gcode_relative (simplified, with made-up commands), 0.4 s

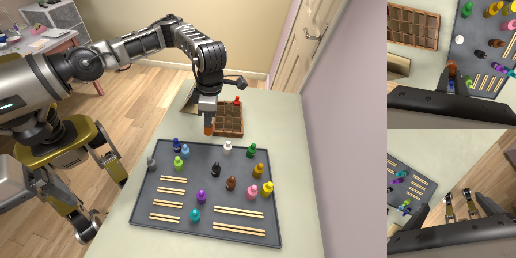R 403 16 267, 0 0 -100, 0 -100 0, 110. L 338 447 155, 0 0 -100, 67 -75 0, 15. Base. Camera 623 184 560, -54 38 -75, 62 79 -4

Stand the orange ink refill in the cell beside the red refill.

T2 G91 G1 X-16.0 Y64.7 Z5.0 A0.6 B-0.3 C38.0 S0.5
